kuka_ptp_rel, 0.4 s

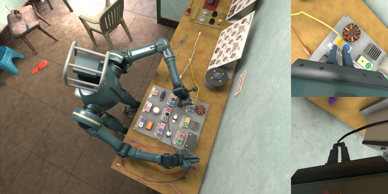R joints 54 13 -16 69 37 -60 136, 738 -167 123, 79 37 -49, -59 67 -44, 10. L joints 110 32 -117 91 79 -66 89, 594 185 78, 45 12 -89, 43 -90 9, 17. Torso joints 331. Base. Camera 555 -267 1231, -22 30 -93, 91 39 -9

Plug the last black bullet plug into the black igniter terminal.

R: PTP_REL {A1 0.25, A2 4.40, A3 -3.02, A4 10.48, A5 6.81, A6 -6.05, A7 -10.24}
R: GRIP(0.4)
L: PTP_REL {A1 3.22, A2 4.49, A3 7.71, A4 -2.62, A5 16.44, A6 -7.82, A7 -1.48}
L: GRIP(27.4)
